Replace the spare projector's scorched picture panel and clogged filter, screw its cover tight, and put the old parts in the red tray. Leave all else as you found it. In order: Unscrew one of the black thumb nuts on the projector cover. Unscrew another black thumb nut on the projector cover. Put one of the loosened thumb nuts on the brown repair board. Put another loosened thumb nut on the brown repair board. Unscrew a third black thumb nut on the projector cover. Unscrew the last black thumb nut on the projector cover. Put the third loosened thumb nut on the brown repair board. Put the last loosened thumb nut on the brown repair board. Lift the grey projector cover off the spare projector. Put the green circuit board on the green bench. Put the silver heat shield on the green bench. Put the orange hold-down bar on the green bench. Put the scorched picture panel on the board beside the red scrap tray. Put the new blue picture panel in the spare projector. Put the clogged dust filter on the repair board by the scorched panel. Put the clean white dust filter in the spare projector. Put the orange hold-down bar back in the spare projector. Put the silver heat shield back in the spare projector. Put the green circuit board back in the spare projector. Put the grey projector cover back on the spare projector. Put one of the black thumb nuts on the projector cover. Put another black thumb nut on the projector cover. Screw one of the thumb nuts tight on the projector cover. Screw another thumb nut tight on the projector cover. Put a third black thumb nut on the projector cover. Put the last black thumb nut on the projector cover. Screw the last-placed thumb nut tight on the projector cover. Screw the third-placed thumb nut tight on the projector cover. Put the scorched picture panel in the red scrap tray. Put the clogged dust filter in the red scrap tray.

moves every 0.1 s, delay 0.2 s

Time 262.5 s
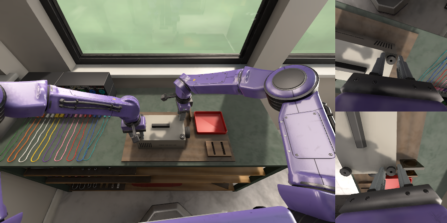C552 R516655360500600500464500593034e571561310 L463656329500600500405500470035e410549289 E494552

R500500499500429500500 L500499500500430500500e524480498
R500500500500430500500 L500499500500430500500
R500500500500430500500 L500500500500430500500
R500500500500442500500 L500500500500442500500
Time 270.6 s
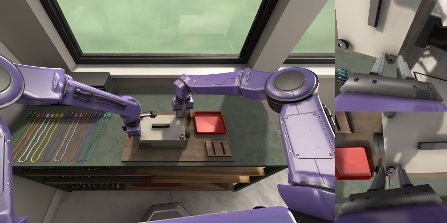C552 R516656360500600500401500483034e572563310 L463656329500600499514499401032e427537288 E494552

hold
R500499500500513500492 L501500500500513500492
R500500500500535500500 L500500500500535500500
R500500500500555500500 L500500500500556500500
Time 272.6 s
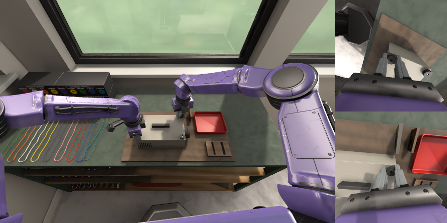C552 R516656360500600500600500507024e569559310 L463656329500600500496500600024e400563289 E494552

R500500500500571500500e495494499 L499500500500570500500e493517498
R500500500500571500500 L499500500500570500500
R500499500500570500500 L499500500500570500500e494516498
R500499500500570500500 L499500500500570500500
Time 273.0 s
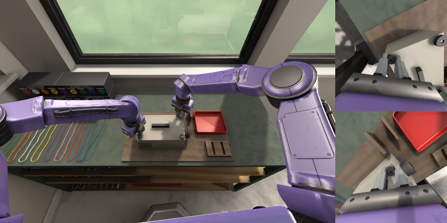C552 R516656360500600500571500430024e567558310 L463656329500600500571500570024e397569288 E494552

R500499500500570500500 L499500500500570500500e495517498
R500500500500569500500 L499500500500569500500
R500500500500568500500 L499500500500568500500e495516498
R500500500500556500500 L499500500500556500500
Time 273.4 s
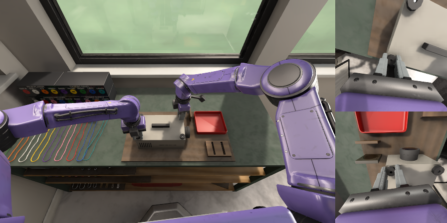C552 R516656360500600500497500400024e566557310 L463656329500600500600500494024e395574287 E494552

R500499500500536500500 L499500500500536500500
R500499500500517500510 L500500500500517500511
R500499500500506500500 L500500500500506500500
hold
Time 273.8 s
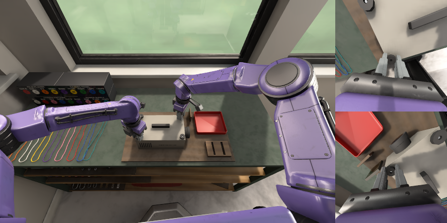C552 R516656360500600500448500415026e565556309 L463656329500600500584500446035e394577287 E494552

hold
R501500499500488500500 L500500500500487500500
R500501500500465500500 L500500500500465500500e501494500
R500501500500445500500 L500500500500445500500
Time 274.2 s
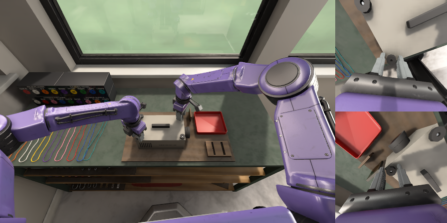C552 R516656360500600500449500414034e565556309 L463656329500600500585500447035e395577287 E494552

R500500500500434500500 L500500499500434500500e502488501
R500499500500431500500 L500500500500431500500
R500500499500430500500 L501500499500430500500e506487503
R500500499500429500500 L500500500500430500500
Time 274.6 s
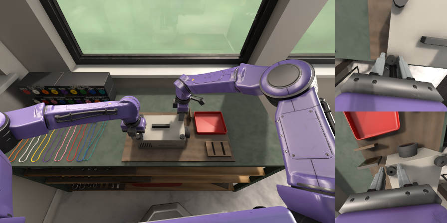C552 R516656360500600500517500401034e567557310 L463656329500600500599500515035e395573287 E494552

R500500500500429500500 L500499500500430500500e506485502
R500500500500430500500e502502500 L500500500500430500500
R500499500500430500500 L500500499499430500500e507486502
R500499500501430500500 L500500500500429500500
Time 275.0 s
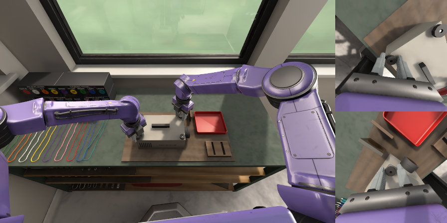C552 R516656360500600500585500447034e568559310 L463656329500600500555500583035e397568288 E494552

R500500500501430500500 L500499500500429500500e507484501
R500500500500430500500 L500499500500430500500
R500500500500429500500 L500500500499430500500e510484502
R500500500500429500500 L500500500499430500500
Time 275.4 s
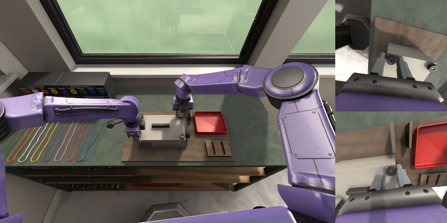C552 R516656360500600500596500527034e569560310 L463656329500600500475500597035e400562289 E494552

R500500500500430500500 L500500500500430500500e513483502
R500500500500430500500 L500499500500430500500
R500499500500430500500 L500500499500430500500e514481500
R500500500500430500500 L500499500500430500500
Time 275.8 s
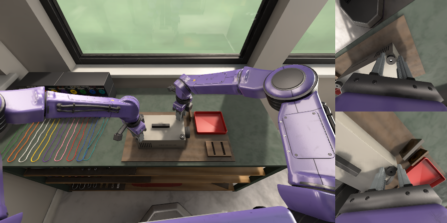C552 R516656360500600500544500590034e570561310 L463656329500600500411500546035e405556289 E494552

R501500500500430500500 L500500500500429500500e519480500
R501500500500429500500 L500499500500429500500
R500500499500429500500 L500500500500430500500e521480499
R499500499500429500500 L500499500500430500500
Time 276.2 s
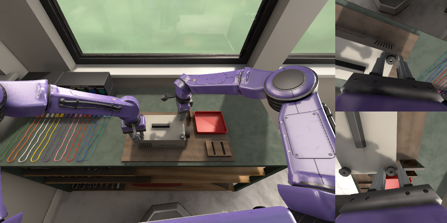C552 R516656360500600500463500593034e571562310 L463656329500600500406500465035e411548289 E494552

R499500499500430500500 L500500500500430500500e525481498
R500500500500430500500 L500500500500430500500
R501500500500430500500 L500500500500430500500
R501500500500442500500 L500499500500442500500
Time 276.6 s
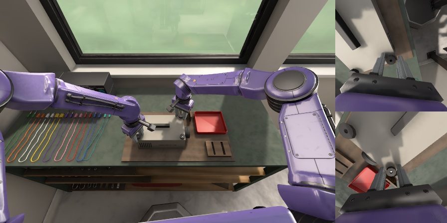C552 R516656360500600500406500535034e572563310 L463656329500600500463500407035e420541289 E494552

R500500500500464500500 L500499500500465500500
L500499500500485500500
L499500500
hold
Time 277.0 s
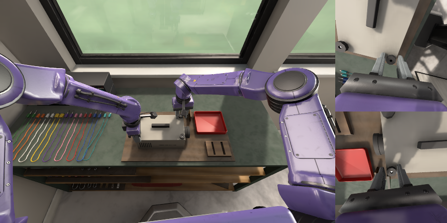C552 R516656360500600500401500483034e572563310 L463656329500600500514500401035e427537288 E494552

hold
R501499500500500500484 L500500500500501500483
hold
hold
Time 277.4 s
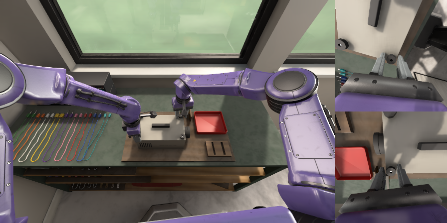C552 R516656360500600500402500483034e572563310 L463656329500600500515500401029e428537288 E494552

R500500500
R500500500500503500500 L500500500500503500500
R500500500500518500492e497496500 L500500500500521500492
R500500500500534500500 L500500499500542500500
R500500500500547500500 L500500499500558500500e474515504
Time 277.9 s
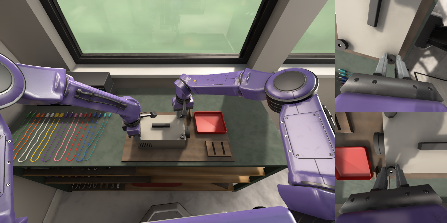C552 R516656360500600500401500485024e572563310 L463656329500600500512500401024e427537288 E494552

R500500500500551500500 L500500499500564500500
R500500500500552500500 L501500499500565500500e470520503
R500500500500552500500 L500500499499565500500
R500500500500552500500 L500500499499565500500e474522502
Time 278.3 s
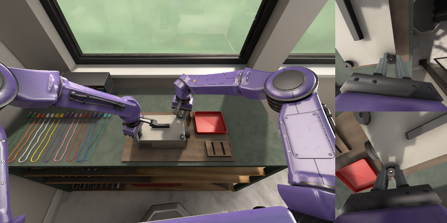C552 R516656360500600500407500537024e571562310 L463656329500600500449500414024e418542289 E494552

R500500500500552500500 L500500499499565500500
R500500500500552500500 L500500499499565500504e478523501
R500500500500553500500 L500500499500565500500
R500500500500553500500 L500500499500565500500
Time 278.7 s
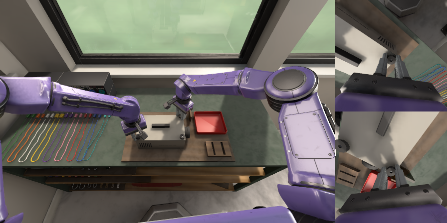C552 R516656360500600500446500584024e571562310 L463656329500600500403500474024e410549289 E494552

R500500500500553500500 L500500499500565500500e483520499
R500500500500552500500 L499500499500565500500
R500500500500552500500 L499500499500565500500
R500500500500552500500e497496500 L499500499500565500500e488519499
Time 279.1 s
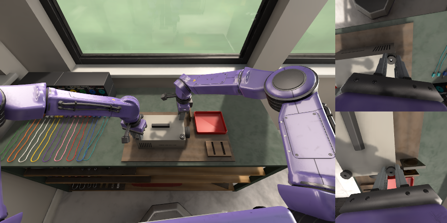C552 R516656360500600500506500600024e571561310 L463656329500600500413500549024e404556289 E494552

R500500500500552500500 L499500499500565500500
R500500500500552500500 L499500499500565500500e490519499
R500500500500553500500 L499500499500565500500
R500500500500553500500 L499500499500565500500e491518498
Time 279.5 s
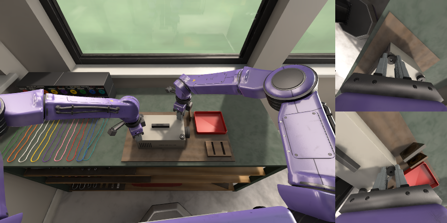C552 R516656360500600500563500578024e570561310 L463656329500600500472500596024e400562289 E494552

R500500500500552500500 L499500499500566500500
R500500500500552501500 L499500500500566500500e493515498
R500500500500551501500 L499500500500563500500
R500500500500542500500 L499500500500552500500e496513499
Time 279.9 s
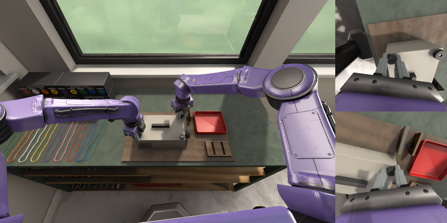C552 R516656360500600500596500526024e569560310 L463656329500600500548500588024e397567288 E494552

R500500500500531500500 L499500500500539500500
R499500500500524500500 L499500500500530500500
R499500500500521500500 L499500500500527500500
R499500500500521500500 L499500500500526500500
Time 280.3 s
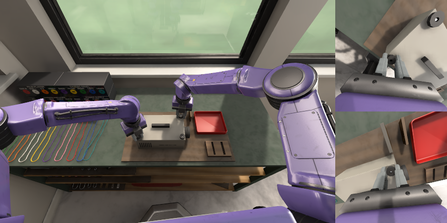C552 R516656360500600500598500480024e569560310 L463656329500600500588500547024e396571288 E494552

R499500500500521500500 L499500500500526500500e498507499
R499500500500521500500e497496499 L499500500500526500500
R500500500500521500500 L499500499500525500500
R500500500500521500500 L499500499500518500490
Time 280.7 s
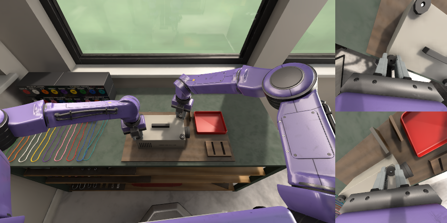C552 R516656360500600500590500457024e568559310 L463656329500600500598500519025e395572288 E494552

R500500500500520500500
R499500500500515500500
L499500500500502500500
hold
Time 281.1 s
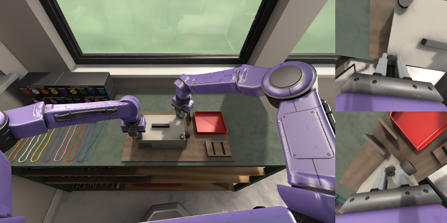C552 R516656360500600500578500438025e568558310 L463656329500600500600500500025e395573287 E494552

hold
hold
R499499500500509500500
R499499500500516500500
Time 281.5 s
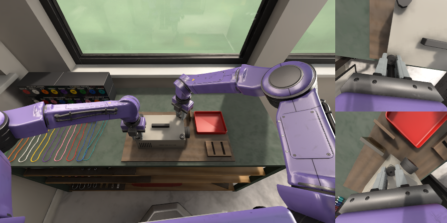C552 R516656360500600500575500434025e567558310 L463656329500600500600500500025e395573287 E494552

R499499500500515500500
hold
hold
hold
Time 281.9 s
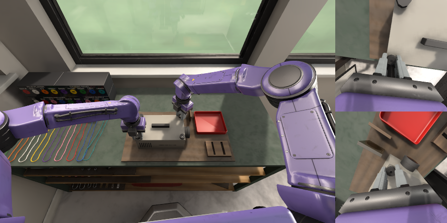C552 R516656360500600500565500424024e567558310 L463656329500600500600500499025e395573287 E494552

hold
R500500500500509500500
R500500500500517500500
R500500500500523500500
R499500500500525500500
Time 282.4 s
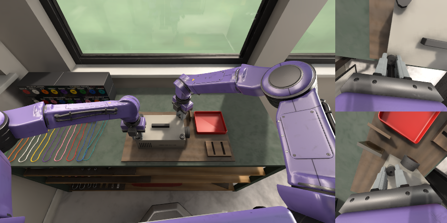C552 R516656360500600500561500421024e567558310 L463656329500600500600500499025e395573287 E494552

R499500500500525500500
R499500500500500500500
hold
R500500500
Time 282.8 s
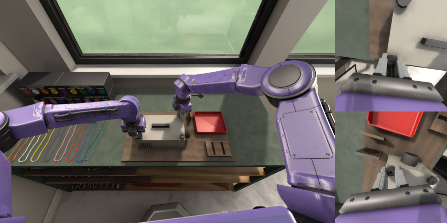C552 R516656360500600500538500407024e567558310 L463656330500600500600500499025e395573288 E494552

hold
hold
R500500500500498500504 L500500500
hold
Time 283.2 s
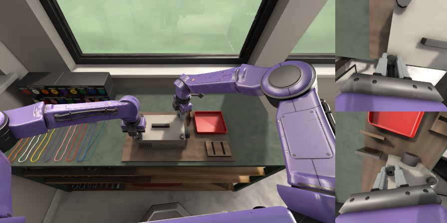C552 R516656360500600500545500411023e567558310 L463656329500600500600499499025e395573288 E494552

hold
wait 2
R500500500500499500515 L500500500500500500513
hold
hold
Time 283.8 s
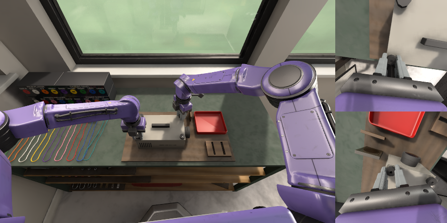C552 R516656360500600500546500411038e567558310 L463656329500600500600500499038e395573288 E494552

hold
R500497500 L500497500
R500492500 L500493500
R502485502500499500500 L499484499
R506480506500496500500 L498472499
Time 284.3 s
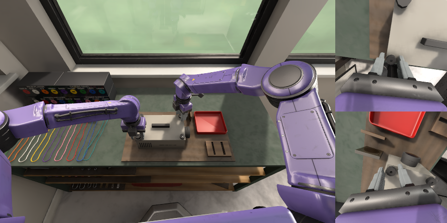C552 R516655360500600500547500412038e568558310 L463655330500600500600500499038e395573287 E494552

R508480509500491500500 L491462497
R508486508500485500500 L478459494e479482481
R506494506500481500500 L464464490e471487473
R504498505500478500500 L453472487e464493465
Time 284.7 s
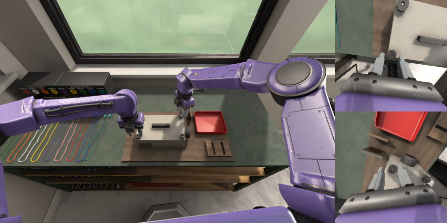C552 R518649362500600500554500416038e569555309 L460644329500600500600500499038e392567284 E494552

R503499505500478500500 L449478486
R505499507500478500500 L451483486
R507500508500478500500 L459487488
R509500509501478500500 L471491491
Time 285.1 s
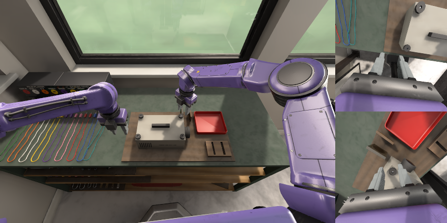C552 R520649364500600500574500433038e570556309 L444636324501600500600499499038e380565272 E494552

R509500509501478500500 L482494495
R508500509500478500500 L491498498
R508501508500478500500
R507501508500478500500 L499500499
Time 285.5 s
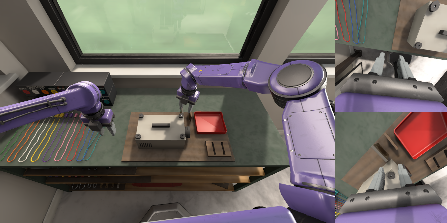C552 R522649368500600500589500455038e571558309 L436633322501600500600499499038e375565265 E494552

R507501507500478500500
R506501507500478500500
R507503507500478500497 L500500500
R508504509500479500500
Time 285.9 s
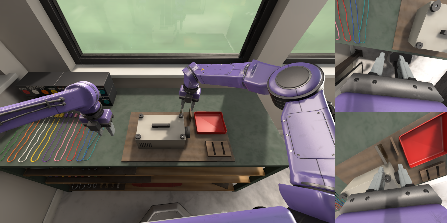C552 R525649370500600500598500480038e571559310 L436633322500600500600500499038e375565265 E494552

R512511513500483500490
R516521519
R518527520500496500496
R515525516
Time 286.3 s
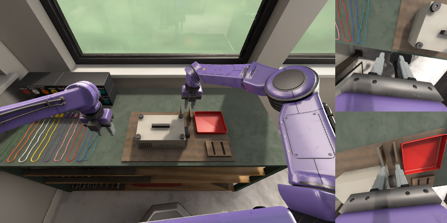C552 R528652374500600500600500501026e571564311 L436633322500600500600500499038e375565265 E494552

R510517510501500500500
hold
R502503502
hold
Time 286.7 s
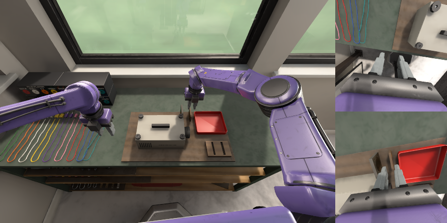C552 R532659378500600500600500502022e570570311 L436633322500600500600500499038e375565265 E494552

R500500500
hold
hold
hold
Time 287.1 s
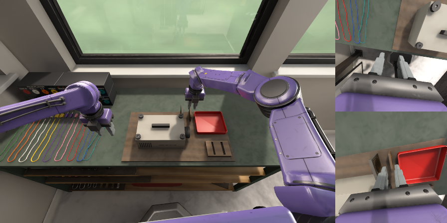C552 R532660379500600500600500502022e570570312 L436633322500600500600500499038e375565265 E494552

R500504500
R500509500
R500517500
R499523500500501500500
R499526500
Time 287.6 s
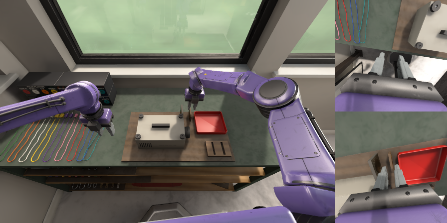C552 R532662379500600500600500502022e569572312 L436633322500600500600500499038e375565265 E494552

R499526499
R500521500
R500516500
R500509500
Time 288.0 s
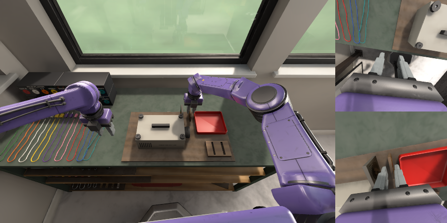C552 R532671379500600500600500501022e567578312 L436633322500600500600500499038e375565265 E494552

R500504500
hold
hold
hold
